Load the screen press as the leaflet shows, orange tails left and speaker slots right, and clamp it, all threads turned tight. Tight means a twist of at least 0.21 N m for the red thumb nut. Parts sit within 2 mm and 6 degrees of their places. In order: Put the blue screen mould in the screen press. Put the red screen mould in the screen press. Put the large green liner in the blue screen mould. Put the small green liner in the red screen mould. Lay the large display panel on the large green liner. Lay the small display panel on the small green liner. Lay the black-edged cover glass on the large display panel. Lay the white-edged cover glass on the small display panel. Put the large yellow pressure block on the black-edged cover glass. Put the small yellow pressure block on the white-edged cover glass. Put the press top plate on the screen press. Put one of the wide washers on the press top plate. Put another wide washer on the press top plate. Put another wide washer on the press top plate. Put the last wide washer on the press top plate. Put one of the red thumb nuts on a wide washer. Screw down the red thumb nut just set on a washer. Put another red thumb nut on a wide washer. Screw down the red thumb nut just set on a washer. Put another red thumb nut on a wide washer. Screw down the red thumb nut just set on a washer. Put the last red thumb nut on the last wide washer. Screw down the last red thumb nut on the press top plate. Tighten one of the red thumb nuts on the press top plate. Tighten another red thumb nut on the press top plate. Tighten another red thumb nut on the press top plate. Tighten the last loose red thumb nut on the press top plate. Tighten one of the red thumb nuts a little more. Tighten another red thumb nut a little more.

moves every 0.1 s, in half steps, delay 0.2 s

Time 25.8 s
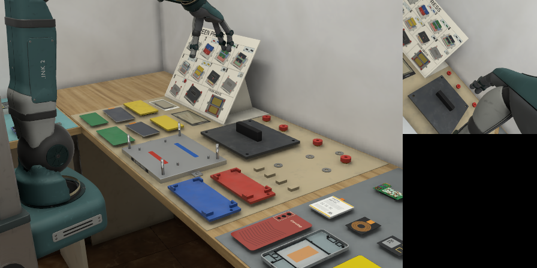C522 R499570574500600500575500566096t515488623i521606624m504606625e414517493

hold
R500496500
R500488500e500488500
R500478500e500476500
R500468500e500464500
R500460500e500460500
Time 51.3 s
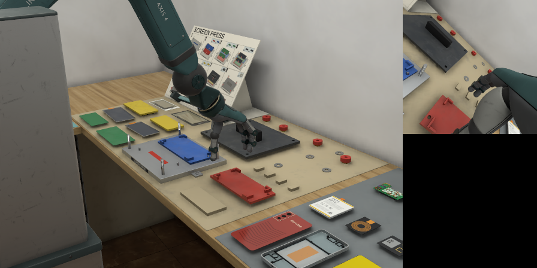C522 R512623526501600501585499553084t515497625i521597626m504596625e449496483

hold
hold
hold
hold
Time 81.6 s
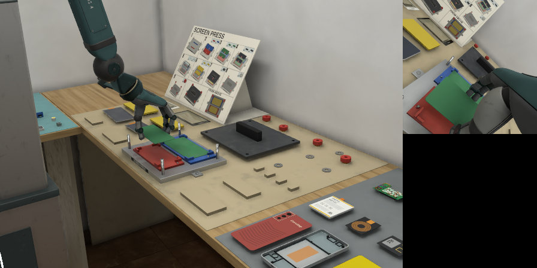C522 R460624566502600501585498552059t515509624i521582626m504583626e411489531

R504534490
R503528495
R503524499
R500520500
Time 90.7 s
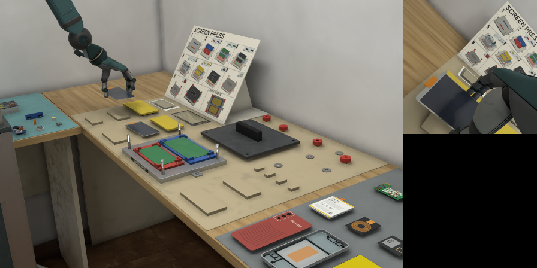C522 R419623672502600501586498551069t515503624i521586625m504587625e357495630

R499500506
hold
hold
Rt501506501m500499500
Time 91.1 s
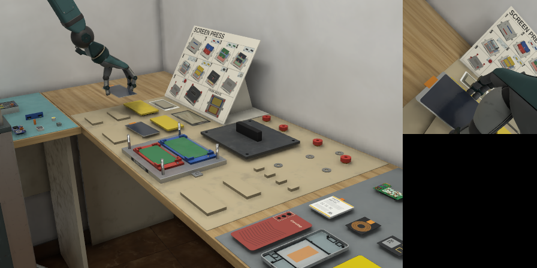C522 R419623675502600501585498553069t515503624i521586625m504587625e357496632

B496500500
B487500500
B478500500
B469500500
B461500500
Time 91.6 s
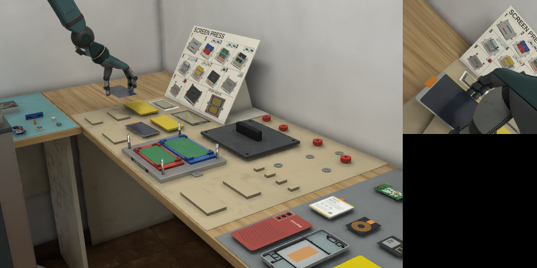C522 R420623674502600501585498553069t515503625i521586625m504587626e358496630

B453500500
B447500500
B442500500
B437500501
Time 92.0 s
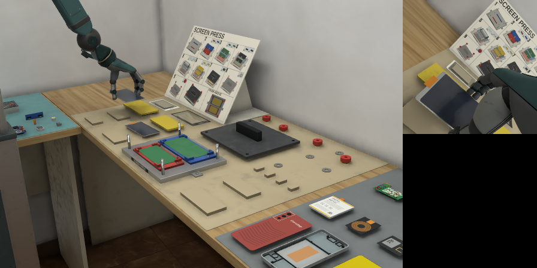C522 R429623659502600501585498553069t515503625i521586625m504587626e367496616

B434500501
B431500500
B431500500
B432500500
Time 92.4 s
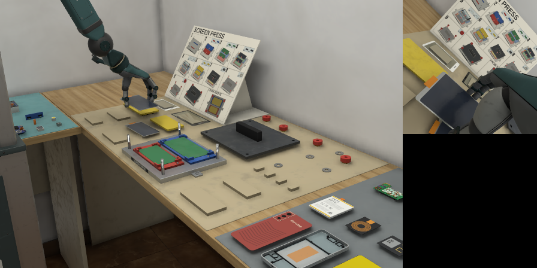C522 R443623636502600501585498553069t515503625i521586625m504587626e381496593

B433500500
B436500500
B441500501
B446500501
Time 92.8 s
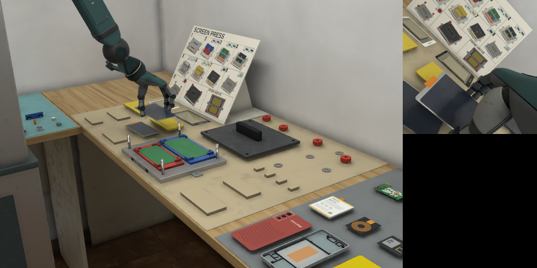C522 R458623611502600501585498553069t515503625i521586625m504587626e397496568

B452500500
B459500500
B467500500
B476500500
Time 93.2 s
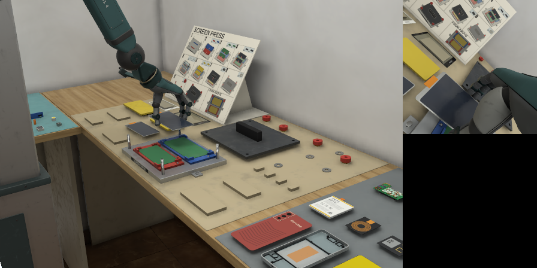C522 R471623590502600501585498553069t515503625i521586625m504587626e409496547

B486500500
B494500500
hold
hold
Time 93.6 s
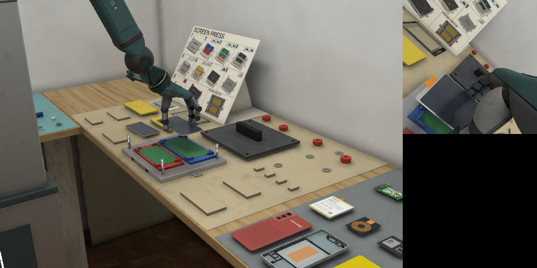C522 R477623581501600501585498553069t515503625i521586625m504587626e415496538

hold
hold
R505514492
R513528482497502501500
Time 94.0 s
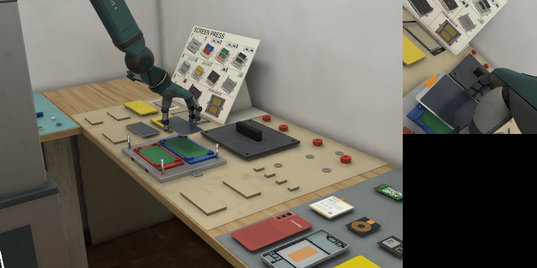C522 R477623581502600501585498553069t515503625i521586625m504587626e415496538

R518536478497504501500
R518538478
R512536484498502499500
R506530490
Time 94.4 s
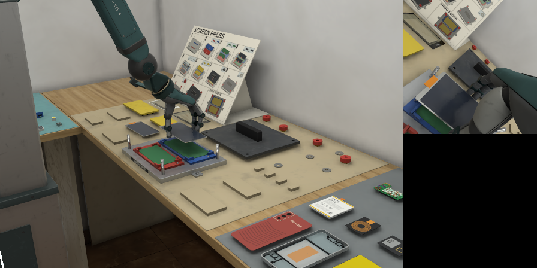C522 R479628578501600500585499552069t515503625i521586625m504587626e419499538

R503524495
R501520498
R500510500
hold
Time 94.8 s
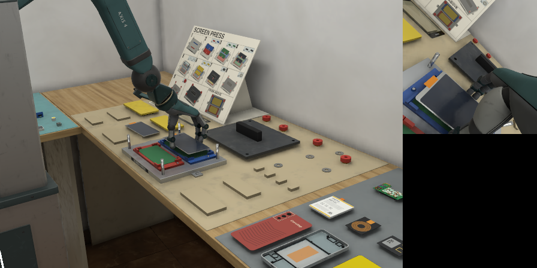C522 R481635575501600499586499551069t515503625i521586625m504587626e423504538

hold
Rt500503500i500498500m500499500
R500500500t500499500i500499500m500499500
Rt500498500i500502500m500502500
Rt500496500i500505500m500505500
Rt500494500i500511500m500509500
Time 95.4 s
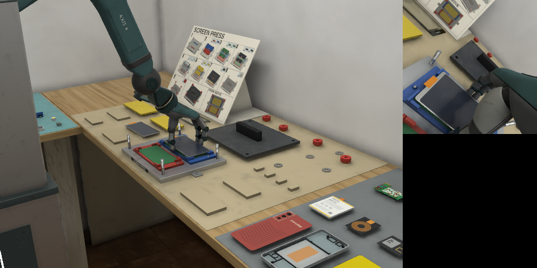C522 R481637575502600499586499551070t515502625i521586625m504587626e423505539

Rt500496500i500508500
Rt500499500
hold
R500488500
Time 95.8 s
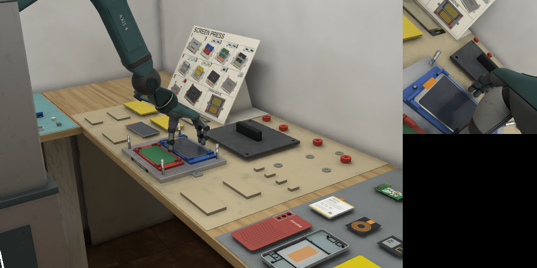C522 R481637575502600499586499551085t515496625i521596625m504596626e423505539

R500468500
R490448505t500503500i500495500m500496500
R476434516504500500500
R461446525504496500500t500503500i500495500m500495500
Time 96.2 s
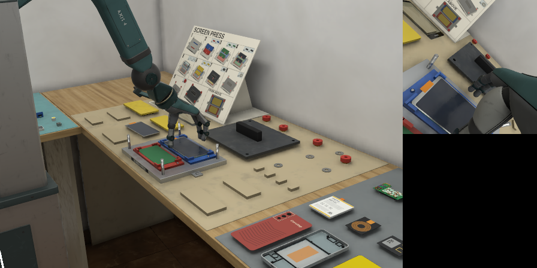C522 R481632575502600499586499551084t515497625i521596625m504596626e422503538

R448474534502490501500t500503500
R451494533500488500500t500503500
R462502526500492500500t500501500i500498500
R478500517500496500500t500503500i500496500m500498500
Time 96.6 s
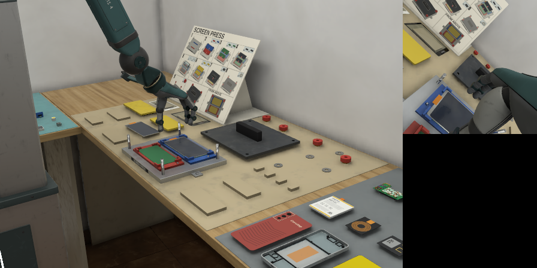C522 R472623581502600501583498555074t515502625i521590625m504591626e414494538

Rt499500500i500499500m500499500
R498500503t500504500i500498500m500498500
Rt500500499i500503500m500501500
R499500502500500500500
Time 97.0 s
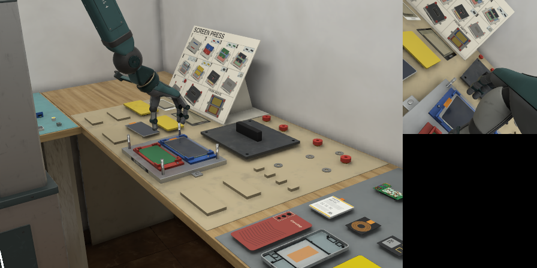C522 R468623584502600501582498558070t515504625i521588625m504589626e412494539

Rt500498500
hold
B508500500
B521500500
B535500500
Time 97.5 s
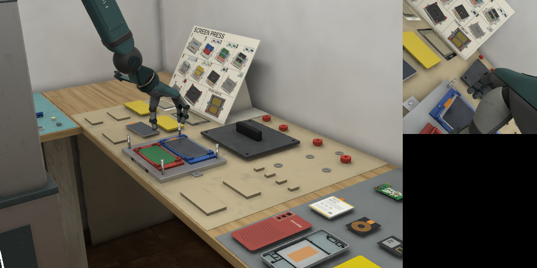C522 R468623584502600501582498558073t515503624i521590625m504590626e412494540

B546500500
B554500499
B558500499
B558500499
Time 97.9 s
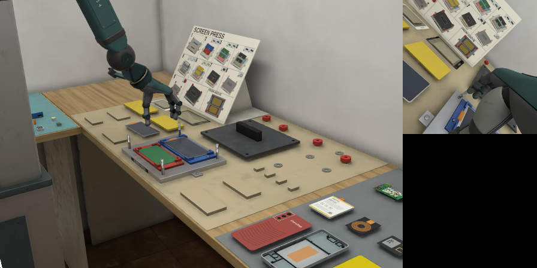C522 R461623596502600501582498558073t515503625i521590625m504590626e404494551

B553500500
B546500500
B534500500
B520500500
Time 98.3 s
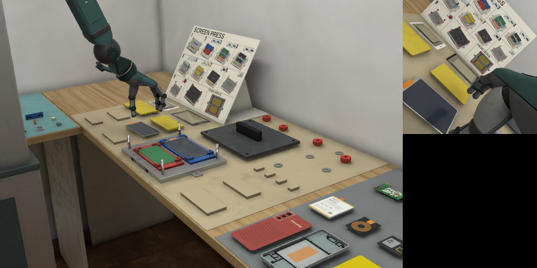C522 R448623617502600501582498558073t515503625i521590625m504590626e391494572

hold
hold
hold
hold
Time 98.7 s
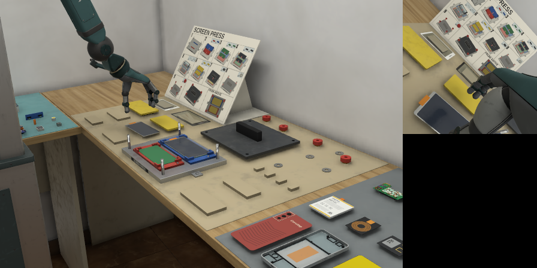C522 R443623625502600501582498558073t515503625i521590625m504590626e386494581

R499516502
R501534498
R502550501
R501558503
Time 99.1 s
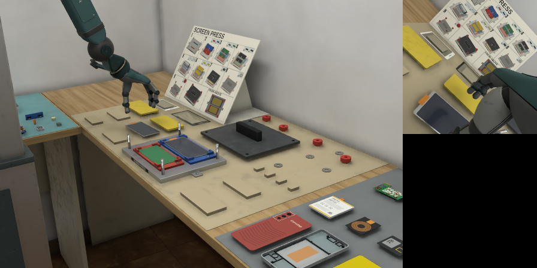C522 R443624625502600501582498558073t515503625i521590625m504590626e387495581

R500556500
R500546500500500500500
R500534500
R500522500
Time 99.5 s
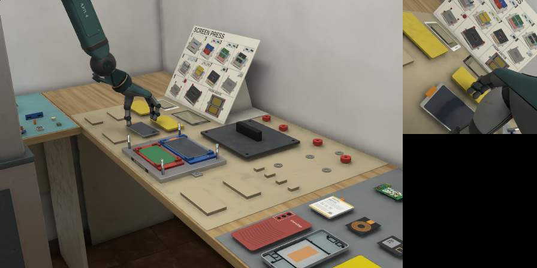C522 R443636625501600501582498558073t515503625i521590625m504590626e393503585

R500512500
hold
hold
Rt500504500i500495500m500495500
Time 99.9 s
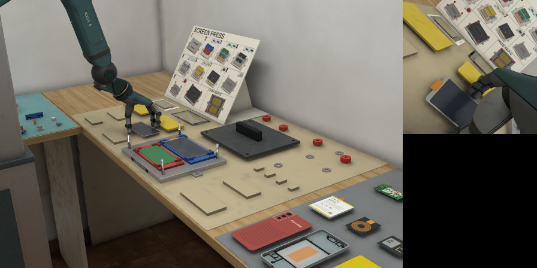C522 R443641625501600501582498558073t515503625i521590625m504590626e395507587

hold
Ri500495500m500495500
Rt500504500i500495500m500495500
Rt500504500i500495500m500495500
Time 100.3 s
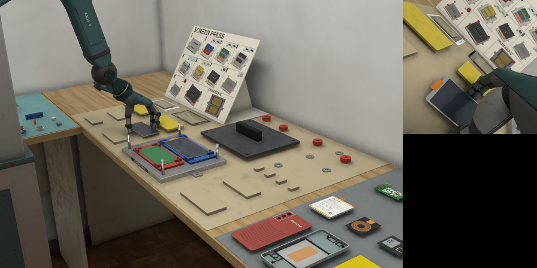C522 R443641625501600501582498558067t515505625i521586625m504586626e395507587

Rt500504500i500495500m500495500
Rt500504500i500495500m500495500
Rt500502500i500499500m500499500
Rt500506500i500498500m500499499
hold
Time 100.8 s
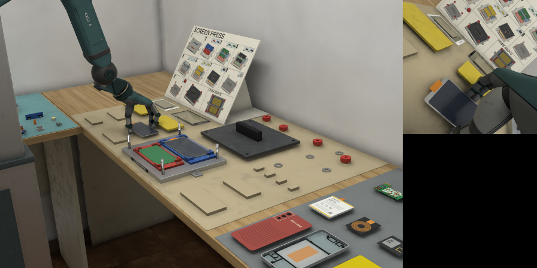C522 R443641625501600501582498558060t515507624i521581626m504581625e395507587

Rt500507500i500497500
Rm500498500
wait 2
R500484500
R500464500
R499440497
R495424492
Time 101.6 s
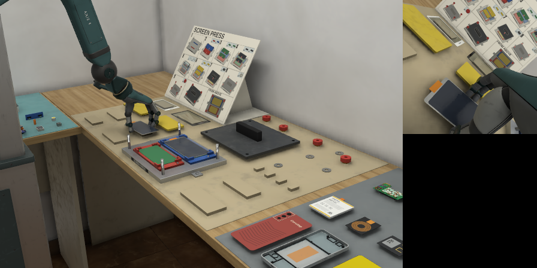C522 R443639625501600501582498558059t515507624i521581626m504581625e395506586

R479432470500502500500
R465452447500506500500
R460476440499506502500
R463494446499506502500
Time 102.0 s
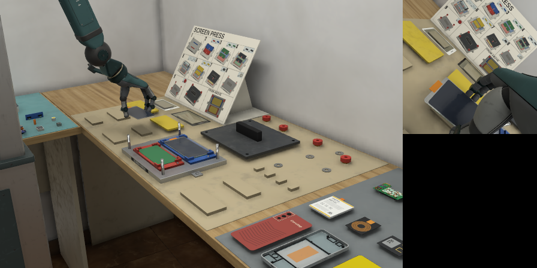C522 R440625621502600501582498556059t515507624i521581626m504581625e388495581

R473500460
R484500473500504500500
R492500486
hold
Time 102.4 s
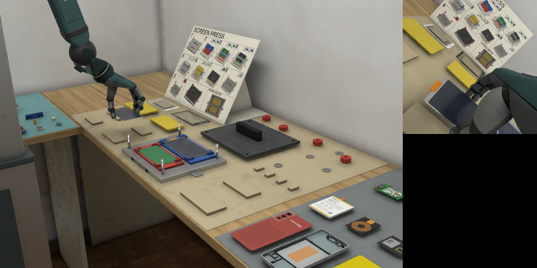C522 R433623611502600501585498553059t515507624i521581626m504581625e384489575

hold
hold
B493500500
B481500500
R502500497 B467500500
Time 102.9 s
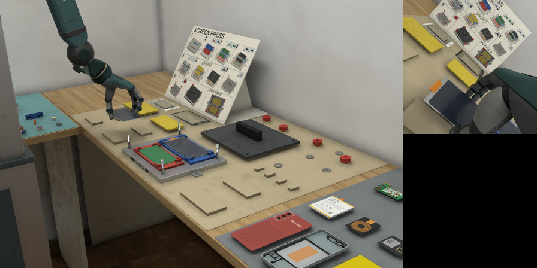C522 R432623609502600501585498553059t515507624i521581626m504581625e383488575

B455500500
B446500501
B441500501
B439500500
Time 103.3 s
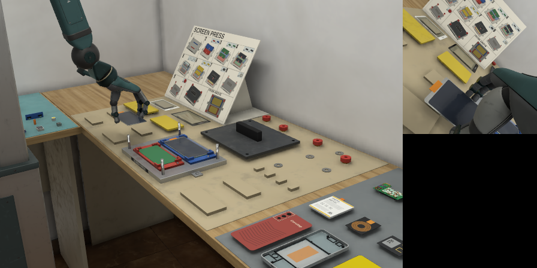C522 R439623598502600501585498553059t515507624i521581626m504581625e390488563

B440500500
B444500501
B451500501
B462500500
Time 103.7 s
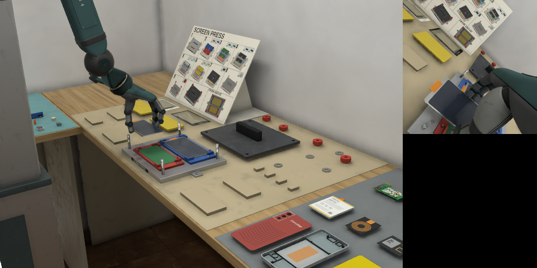C522 R453623576501600501585498553059t515507624i521581626m504581625e404488541

B475500500
B488500500
hold
hold
